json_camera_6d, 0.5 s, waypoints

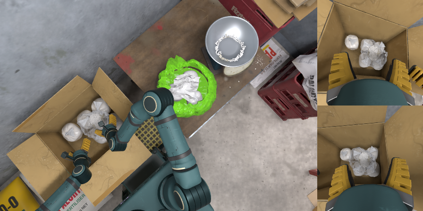R -288 99 1172, -51 -41 76, 67 -74 5, 76. L -420 219 1159, -35 -49 80, 73 -68 -10, 77. Camera 1867, 0 -10 -99
{"right": {"position": [-0.288, 0.099, 1.172], "rotation": [-0.544, -0.534, -0.648, 0.670, -0.741, 0.048], "gripper": 0.076}, "left": {"position": [-0.420, 0.219, 1.159], "rotation": [-0.589, -0.545, -0.596, 0.726, -0.681, -0.095], "gripper": 0.077}}

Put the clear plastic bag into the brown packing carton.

{"right": {"position": [-0.273, 0.110, 1.123], "rotation": [-0.523, -0.537, -0.662, 0.670, -0.739, 0.069], "gripper": 0.080}, "left": {"position": [-0.413, 0.237, 1.112], "rotation": [-0.575, -0.534, -0.620, 0.730, -0.677, -0.094], "gripper": 0.080}}
